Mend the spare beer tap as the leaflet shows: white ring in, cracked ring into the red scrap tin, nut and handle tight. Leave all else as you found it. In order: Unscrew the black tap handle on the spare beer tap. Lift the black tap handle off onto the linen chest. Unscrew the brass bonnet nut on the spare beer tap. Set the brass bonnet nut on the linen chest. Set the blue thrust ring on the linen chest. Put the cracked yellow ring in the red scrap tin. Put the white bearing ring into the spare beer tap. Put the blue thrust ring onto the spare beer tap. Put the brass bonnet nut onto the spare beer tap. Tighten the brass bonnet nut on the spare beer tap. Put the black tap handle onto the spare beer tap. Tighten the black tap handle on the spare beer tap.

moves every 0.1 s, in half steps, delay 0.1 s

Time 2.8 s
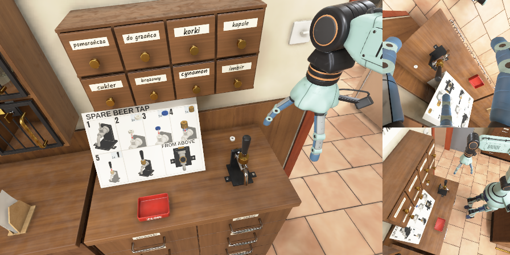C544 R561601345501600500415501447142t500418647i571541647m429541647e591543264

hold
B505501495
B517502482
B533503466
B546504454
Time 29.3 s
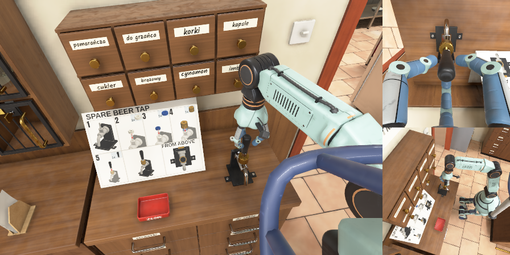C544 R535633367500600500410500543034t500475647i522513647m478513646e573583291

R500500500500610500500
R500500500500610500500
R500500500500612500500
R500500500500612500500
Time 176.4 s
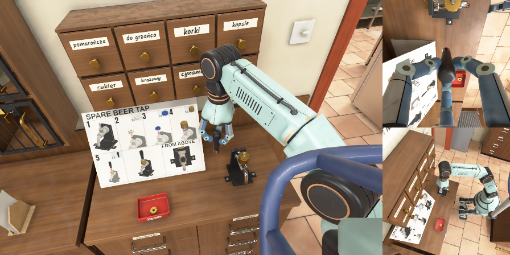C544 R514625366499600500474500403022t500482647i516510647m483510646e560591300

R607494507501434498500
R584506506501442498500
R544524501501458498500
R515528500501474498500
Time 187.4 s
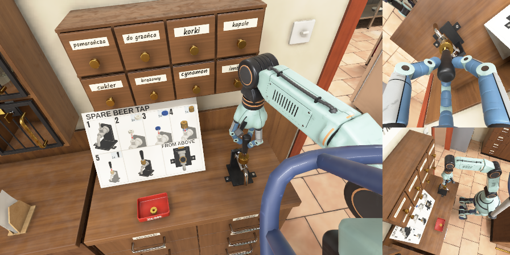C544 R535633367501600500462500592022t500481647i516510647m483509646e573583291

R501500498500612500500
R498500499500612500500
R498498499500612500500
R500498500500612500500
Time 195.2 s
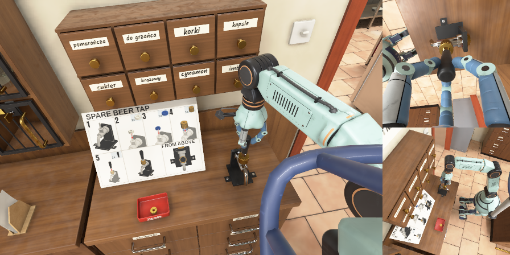C544 R535633367500600500560500580022t500481647i516510647m484510646e573583291

R500500500500612500500
R499500497500610500500
R500498500500612500500
R500498500500612500500
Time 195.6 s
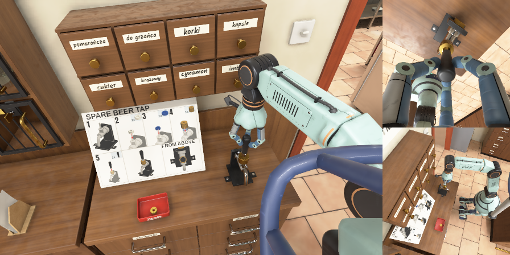C544 R535633367500600500600500509022t500481647i517509647m484510646e573583291

R500498500500604500500
R500498500500566500500
hold
Rt500513494i485490492m513489492
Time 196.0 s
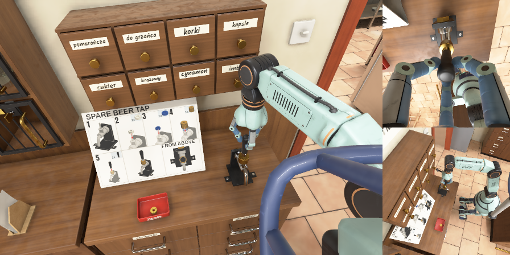C544 R535633367500600500587500451022t500481647i517509647m484510646e573583291

R500498500500500500500t500511495i488492494m510491494
hold
Rt500508497i490494496m508493496
R500500500500498500500t500503499i497498499m503498499
R500500500500494500500t500499500i501500500m499501500
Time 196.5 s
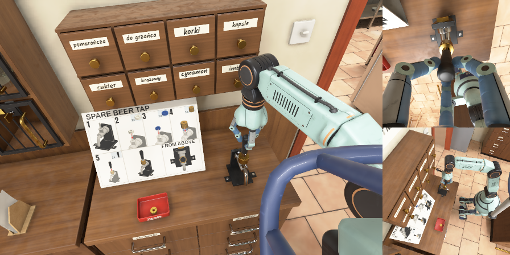C544 R535633367500600500587500451022t500481647i517509647m483510646e573583291

R500500500500490500500t500497500i503501500m498502500
R500500500500478500500t500495500i504502500m496502500
R500500500500444500500t500495499i505503499m495503499
R500500500500408500500i503502499m497501500
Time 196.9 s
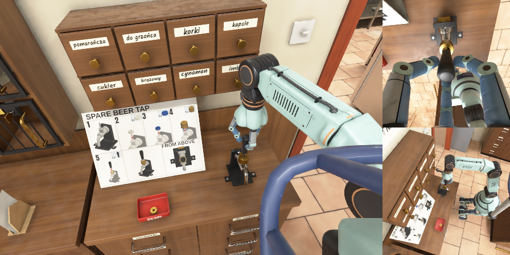C544 R535633367500600500591500459028t500478647i519511647m481511646e573583291

R500500500500392500500
R500500500500388500500t500500501
R500500500500390500500t500501500
R500500500500390500500
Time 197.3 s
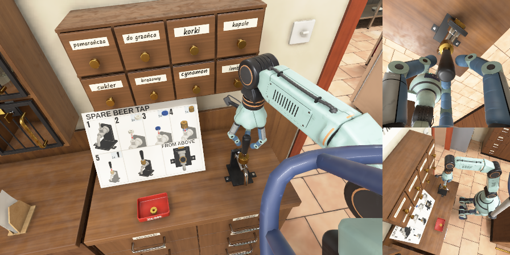C544 R535633367500600500595500532035t500474646i522513646m478512646e573583291

R500500500500388500500
R500500500500388500500
R500500500500388500500
R500500500500388500500
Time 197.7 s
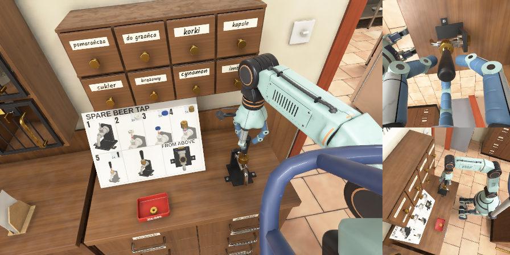C544 R535633367500600500540500592034t500475646i522513646m478512646e573583291

R500500500500388500500
R500500500500390500500
R500500500500390500500
R500500500500388500500
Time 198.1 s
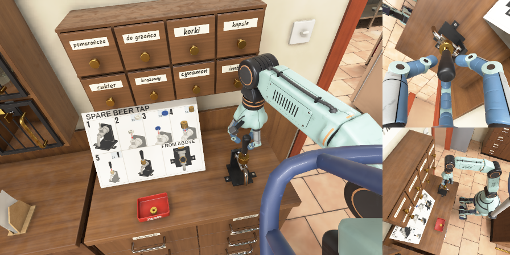C544 R535633367500600500459500591034t500475646i522513646m478512646e573583291

R500500500500388500500
R500500500500388500500
R500500500500388500500
R500500500500390500500
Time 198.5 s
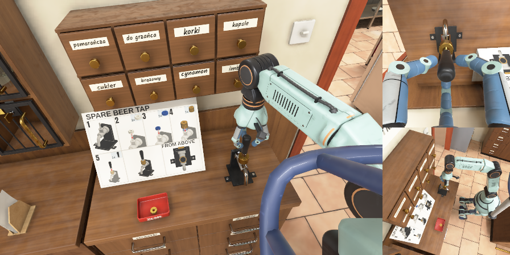C544 R535633367500600500405500531034t500475646i522513646m478512646e573583291

R500500500500388500500
R500500500500388500500
R500500500502390501500
R500500500502390501500
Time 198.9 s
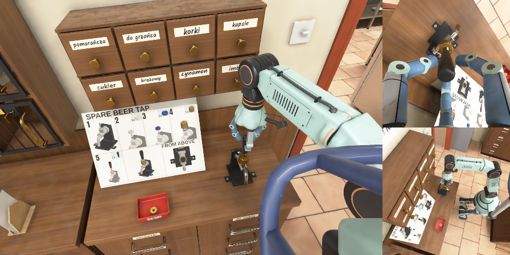C544 R535633367500600500414500450034t500475646i522513646m478512646e573583291

R500500500500388500500
R500500500500390500500
R500500500500390500500
R501500498502396501500
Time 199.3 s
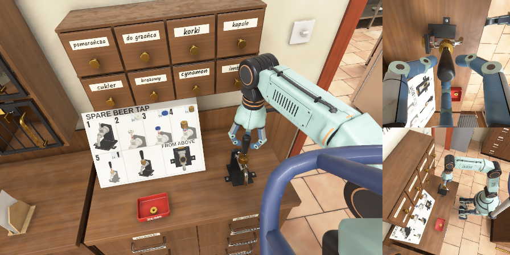C544 R535633367500600500478500402034t500475646i522513646m478512646e573583291

R500500500502434501500
hold
hold
R500500500500500500500
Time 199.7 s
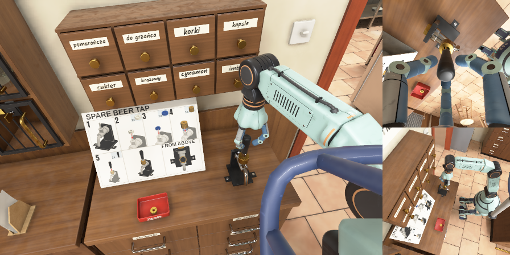C544 R535633367500600500528500404034t500475646i522513646m478512646e573583291

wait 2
R500500500500502500500t500504500i496498500m504498500
R500500500500504500500
R500500500500506500500t500504500m504498500
R500500500500506500500t500504500i496498500m504498500
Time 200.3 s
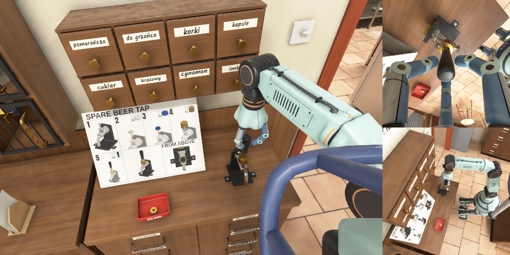C544 R535633367500600500527500404029t500478646i520512646m480511647e573583290

R500500500500508500500t500499500i496498500m504498500
R500500500500518500500t500499500m501500500
R500502500498554499500t500504498i496498498m504497498
R500502500498590499500t500510496i490494494m511493494
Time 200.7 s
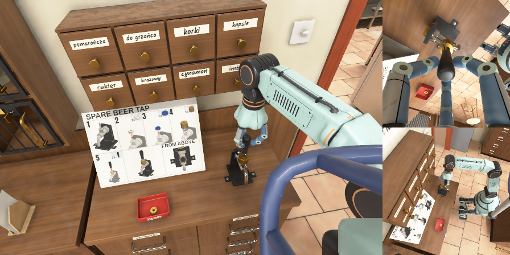C544 R535633367500600500519500402026t500478647i518510647m483510647e573583290

R500500500500608500500t500515494i484491491m517489490
R500500500500610500500t500515494i484491491m517489490
R500500500500612500500t500514494
R500498500500612500500
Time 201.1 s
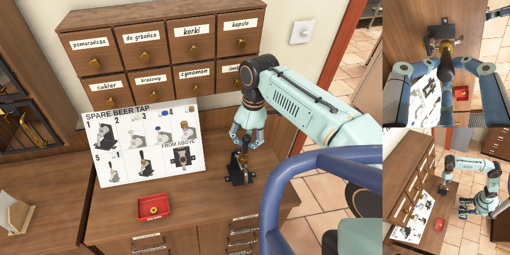C544 R535633367500600500448500415022t500480646i516509646m484511646e573583291

R500498500498610499500i484491491
R500498500498612499500
R500498500500612500500
R501498498500612500500
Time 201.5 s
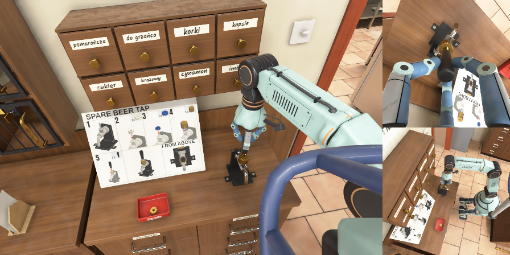C544 R535633367500600500402500481022t500481646i516509646m485511646e573583291

R501498498500612500500
R500500500500612500500
R501498498499612502500
R501498498499612502500
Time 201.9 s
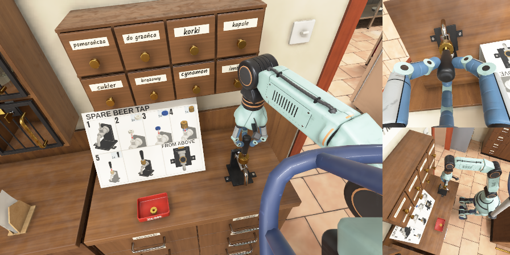C544 R535634367501600500420500561022t500481646i516509646m485511646e573583291

R501500498500610500500
R501498498500612500500
R500498500500612500500
R500498500500612500500
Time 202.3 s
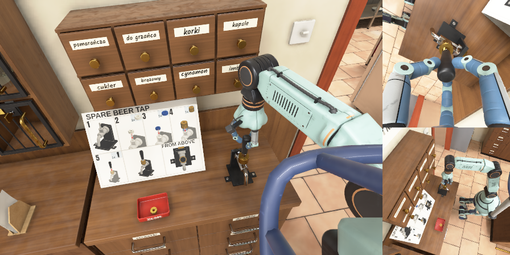C544 R535634367500600500491500600022t500481646i516510646m485511646e573583291

R499498497499612502500
R499498497499612502500
R500498500500612500500i484492491m516487490
R500498500500610500500
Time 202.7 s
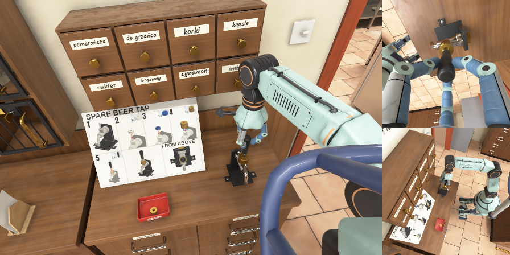C544 R535634367500600500568500573022t500481646i516510646m485511646e573583291

R499498497500612500500
R499498497500604500500
R500498500500566500500
R500498500500524500500
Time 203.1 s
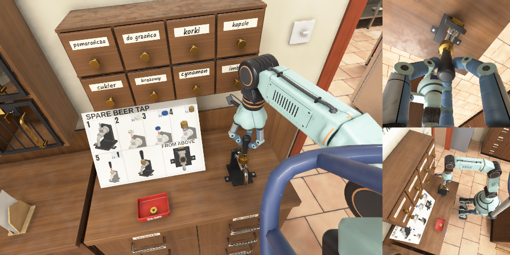C544 R535634367500600500600500501022t500481646i516510646m485511646e573583291

hold
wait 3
R499498497
hold
hold
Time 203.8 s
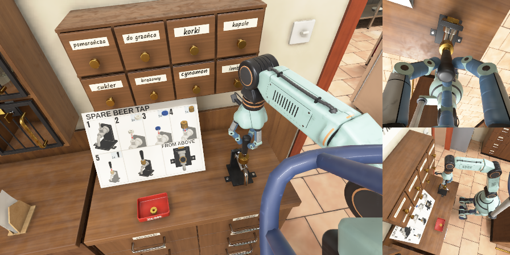C544 R535634367500600500600500490022t500481646i516510646m484511646e573583291

R498496499500498500500t500507497i492496496m508494496
R498496499500496500500t500501500i499500500m501500500
R499498497500490500500t500498500i502501500m498501500
R501498498500478500500t500496500i503501500m497502500
R500498500500442500500
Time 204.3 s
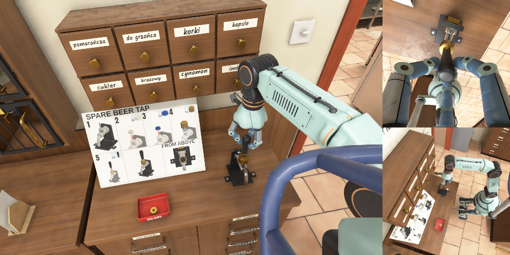C544 R535633367500600500600500494025t500480646i518512646m483512647e573583291

R500500500500408500500
R500502500500392500500i501500500
R500500500500390500500t500499500m498500500
R500500500500390500500i501501500
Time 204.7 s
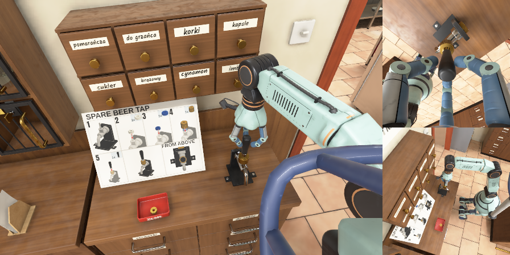C544 R535633367500600500586500551030t500477646i520512646m481513647e573583291

R500500500500390500500t500499500i501501500
R500500500500388500500t500499500i501501500m498500500
R500500500500388500500i501500500
R500500500500388500500
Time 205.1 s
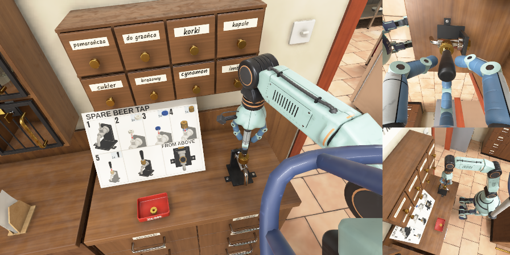C544 R535633367500600500521500598033t500476646i521513646m479513647e573583291

R500500500500388500500
R500500500500390500500
R500500500500390500500
R500500500500390500500
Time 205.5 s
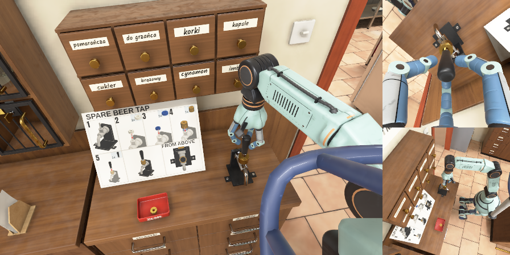C544 R535633367500600500441500581034t500475646i521512646m478513647e573583291

R500500500500390500500
R500500500500390500500
R500500500500388500500
R500500500502388501500
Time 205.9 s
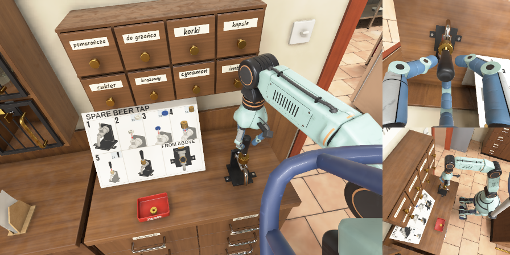C544 R535633367500600500401500511034t500475646i521512646m478513647e573583291

R500500500502390501500
R500500500500390500500
R500500500501388498500
R500500500500390500500
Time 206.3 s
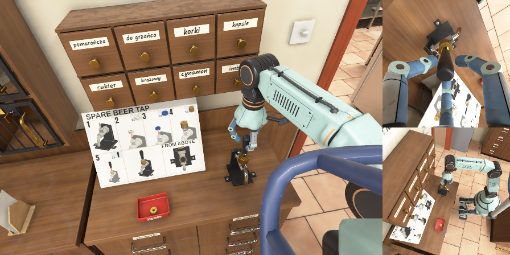C544 R535633367500600500425500433034t500475646i521512646m478513647e573583291

R500500500500390500500
R499500502502388501500
R500500500502396501500
R501500498500436500500
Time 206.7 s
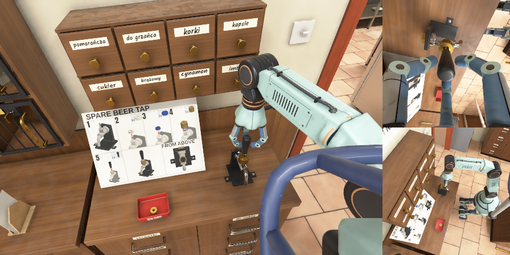C544 R535633367500600500499500400034t500475646i521512646m478513647e573583291

R500500500500478500500
hold
hold
hold
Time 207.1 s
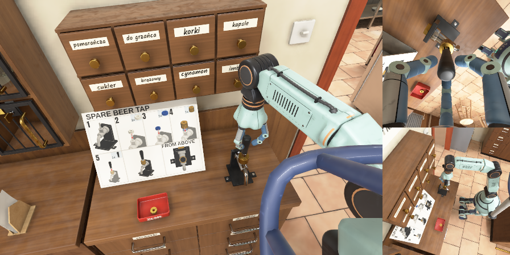C544 R535633367500600500528500404034t500475646i521512646m478513647e573583291

hold
R500502500
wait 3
R500500500500502500500t500504500i497498500m504497500
R500500500500504500500
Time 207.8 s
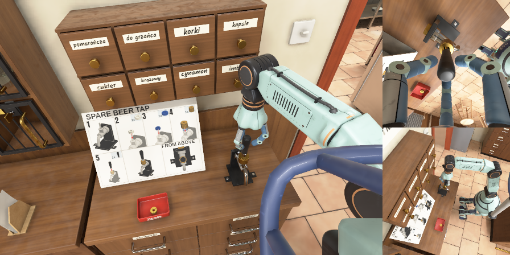C544 R535633367500600500528500404034t500475646i521512646m478513647e573583291

R500500500500504500500t500504500i497498500m504497500
R500500500500504500500t500504500i496498500m504497500
R500500500500508500500t500499500i496498500m504497500
R500500500500518500500t500499500i501500500m505497500
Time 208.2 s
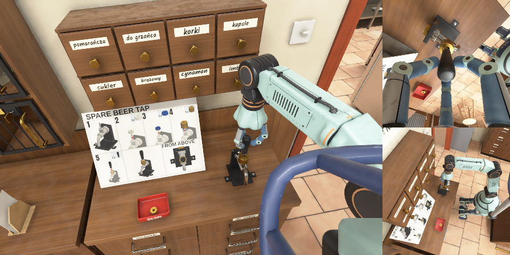C544 R535633367500600500525500403026t500479647i519511646m482510647e573583291

R500500500500554500500t500505498i494497497m506497497
R500500500500590500500t500515494i483491491m516491490
R500500500500608500500t500521490i475486485m523485483
R500500500498610499500t500522488i473485482m525483481
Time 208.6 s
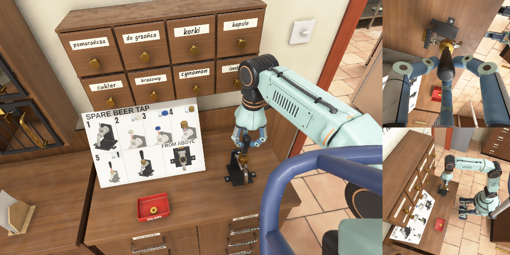C544 R535634367500600500486500401023t500480646i518510646m485510647e573583290

R500500500498610499500
R500498500500610500500i474486483
R501498498500612500500t500521489m524483482
R501498498500612500500
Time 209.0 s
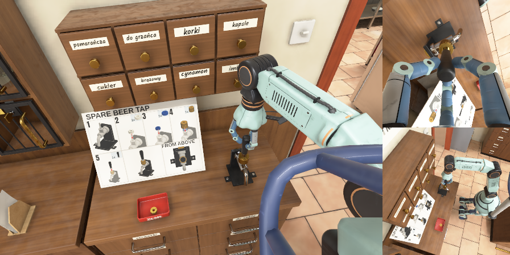C544 R535634367500600500418500443021t500481646i516509646m486510646e573583291

R501498498500610500500
R501498498499610502500
R501498498499610502500
R501498498500610500500
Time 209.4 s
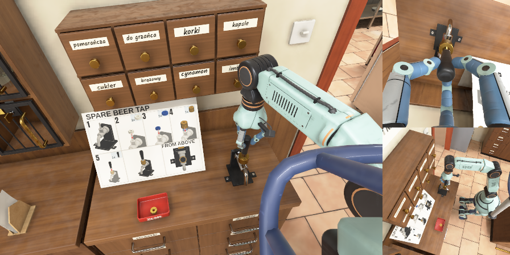C544 R535634367500600500403500523021t500481646i516509646m485510646e573583291

R499498497500612500500
R499498497499612502500
R499498497499610502500
R499498497500608500500
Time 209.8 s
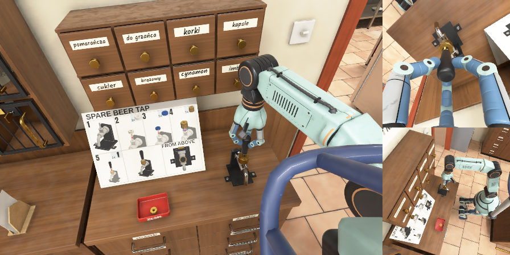C544 R535634367500600500451500587021t500481646i516510646m485510646e573583291

R499498497500594500500
R499498497499578502500
R499498497499562502500m523481483
R496498499500552500500
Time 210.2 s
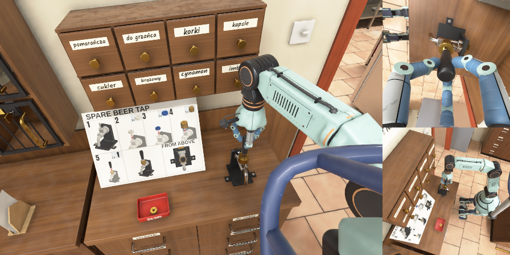C544 R535634367500600500519500598021t500481646i517509646m486511646e573583290

R496498499500542500500
R496498499500532500500i472489483m521480483
R496498499500520500500
Rm520478484
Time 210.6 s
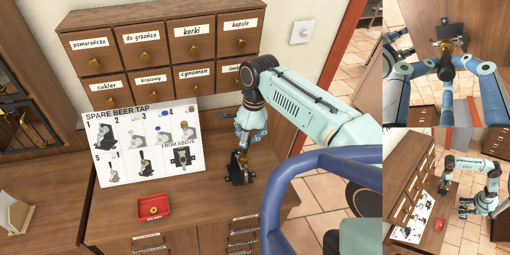C544 R535634367500600500549500587021t500481646i518507646m487512646e573583291

hold
Ri471491483m519477483
R496498499500502500500
R496498499500514500500
R496498499500526500500m518476483
